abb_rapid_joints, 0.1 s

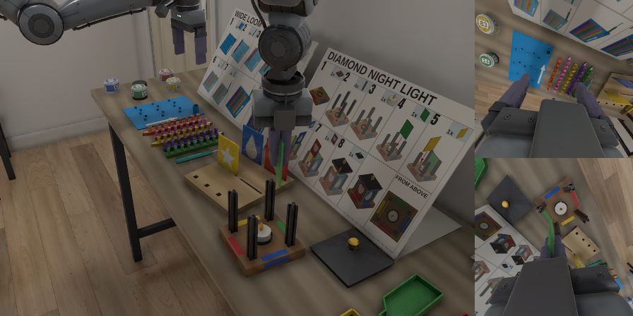R joints 100 68 -123 98 -66 1 -116, 432 -457 182, 0 0 -100, -81 58 0, 6. L joints 36 -11 -16 71 2 -109 18, 590 58 202, 0 0 -100, 0 -100 0, 94. Torso joints 614. Base. Camera -36 -915 592, 53 65 -54, 77 -63 0
T_ROB_R: MoveAbsJ [100.1,68.4,-123.5,97.7,-65.6,0.7,-116.0], vmax, fine, tool0;
T_ROB_R: g_MoveTo 6.3;
T_ROB_L: MoveAbsJ [35.7,-11.1,-15.8,71.3,1.5,-108.6,17.8], vmax, fine, tool0;
T_ROB_L: g_MoveTo 94.0;
Set_torso [614.0];
Set_base [0.0,0.0,0.0];

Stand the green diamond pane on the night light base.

T_ROB_R: MoveAbsJ [99.1,69.7,-123.7,96.3,-64.6,0.7,-135.6], vmax, fine, tool0;
T_ROB_R: g_MoveTo 0.0;
T_ROB_L: MoveAbsJ [35.5,-11.1,-15.9,71.0,1.5,-107.9,17.8], vmax, fine, tool0;
Set_torso [619.4];
Set_base [-0.1,0.1,0.0];
